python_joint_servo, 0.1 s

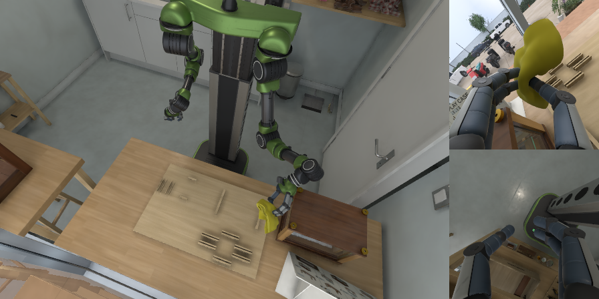R joints -10 -51 135 -40 -86 -118, 111 -295 836, -33 -13 -93, -56 83 9, 31, tips 0 -25 145, 12 24 146, -12 24 147. L joints 45 16 108 59 -113 3, 585 438 1097, 95 -20 -26, -32 -70 -64, 6, tips 0 12 144, 12 -13 146, -12 -11 145. Torso joints 646. Base. Camera 979 303 2038, -53 -14 -83, -35 94 6
right.servo_j([-0.177, -0.897, 2.360, -0.692, -1.497, -2.063])
right.gripper.move(0.031)
right.move_thumb(0.000, -0.025, 0.145)
right.move_index(0.012, 0.024, 0.146)
right.move_middle(-0.012, 0.024, 0.147)
left.servo_j([0.777, 0.279, 1.893, 1.036, -1.969, 0.046])
left.gripper.move(0.006)
left.move_thumb(0.000, 0.012, 0.144)
left.move_index(0.012, -0.013, 0.146)
left.move_middle(-0.012, -0.011, 0.145)
torso.move(0.646)
base.move(0.000, 0.000, 0.000)

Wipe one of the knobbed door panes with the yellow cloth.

right.servo_j([-0.179, -0.897, 2.360, -0.692, -1.498, -2.062])
right.move_index(0.012, 0.023, 0.146)
right.move_middle(-0.012, 0.023, 0.146)
left.servo_j([0.967, 0.297, 1.883, 1.042, -1.964, -0.296])
left.gripper.move(0.000)
left.move_thumb(0.000, -0.015, 0.129)
left.move_index(0.012, 0.008, 0.136)
left.move_middle(-0.012, 0.010, 0.136)
